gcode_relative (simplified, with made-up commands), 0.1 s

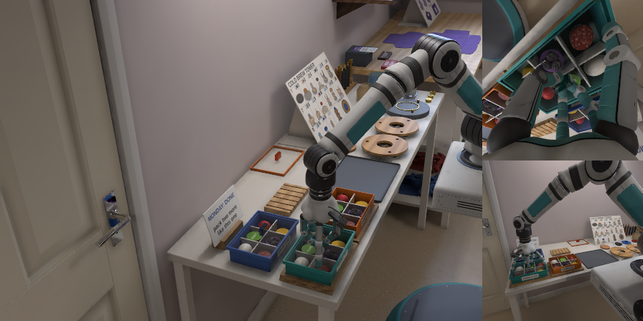R 411 469 77, 0 0 -100, 100 -1 0, 8, tips 0 -11 146, 89 -29 145, 7 10 146, -7 10 146, -89 -28 145. Base. Camera -2 1631 988, 43 -77 -47, -89 -46 -6

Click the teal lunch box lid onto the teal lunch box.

G91 G1 X-0.2 Y0.0 Z-2.8 A0.0 B0.0 C0.0 S0.0
M100 (middle) -2.0 1.0 0.0
M100 (ring) 1.4 0.9 0.0
